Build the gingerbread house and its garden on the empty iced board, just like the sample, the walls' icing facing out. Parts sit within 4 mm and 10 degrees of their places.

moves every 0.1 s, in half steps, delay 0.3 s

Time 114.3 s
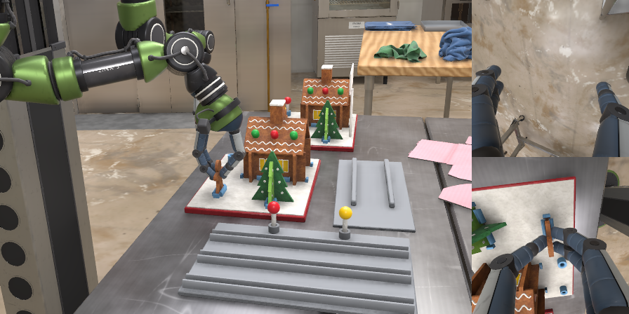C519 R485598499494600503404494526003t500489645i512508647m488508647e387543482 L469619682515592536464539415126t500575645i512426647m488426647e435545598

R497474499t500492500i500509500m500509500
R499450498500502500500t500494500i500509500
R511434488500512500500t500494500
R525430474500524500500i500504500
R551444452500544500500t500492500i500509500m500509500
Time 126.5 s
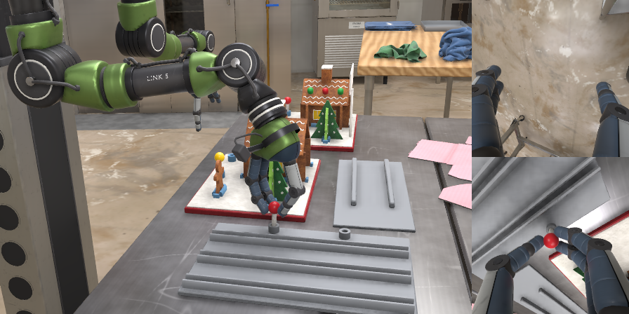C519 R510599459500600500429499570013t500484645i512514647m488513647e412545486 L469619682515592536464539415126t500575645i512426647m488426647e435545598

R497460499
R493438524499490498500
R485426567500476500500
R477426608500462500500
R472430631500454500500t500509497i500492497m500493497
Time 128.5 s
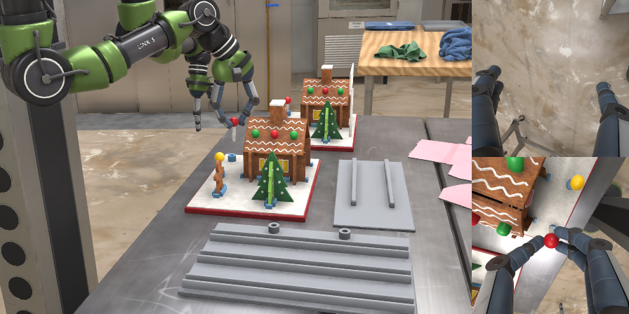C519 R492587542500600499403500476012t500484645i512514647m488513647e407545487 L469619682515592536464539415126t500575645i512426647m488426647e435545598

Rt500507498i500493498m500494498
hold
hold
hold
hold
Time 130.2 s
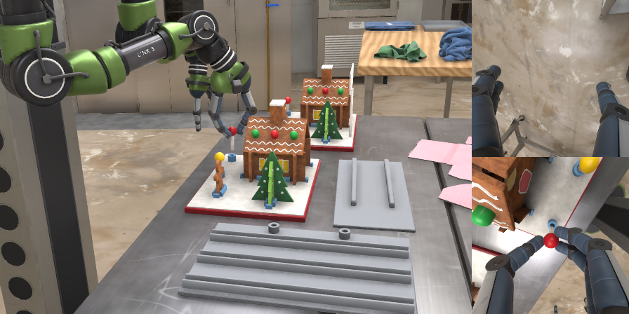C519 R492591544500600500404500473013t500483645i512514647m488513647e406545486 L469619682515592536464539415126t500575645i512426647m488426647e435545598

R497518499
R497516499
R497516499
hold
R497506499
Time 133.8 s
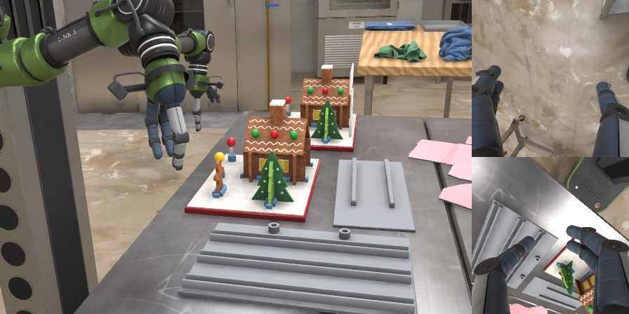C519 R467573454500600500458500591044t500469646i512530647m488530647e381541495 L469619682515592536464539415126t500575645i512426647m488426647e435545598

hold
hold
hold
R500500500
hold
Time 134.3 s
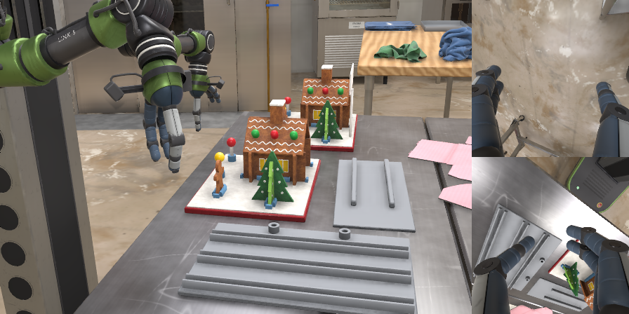C519 R467573453500600500459500591044t500469646i512530647m488530647e381541495 L469619682515592536464539415126t500575645i512426647m488426647e435545598

hold
hold
hold
hold
hold
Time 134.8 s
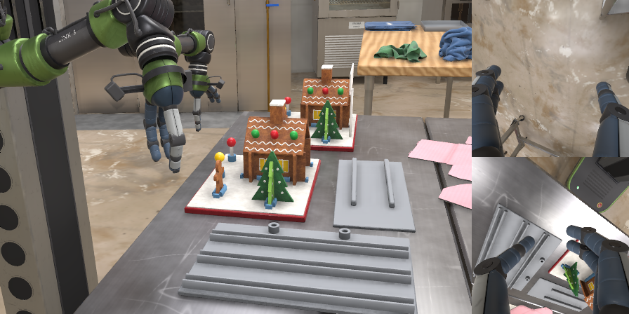C519 R467573453500600500459500591044t500469646i512530647m488530647e381541495 L469619682515592536464539415126t500575645i512426647m488426647e435545598

done
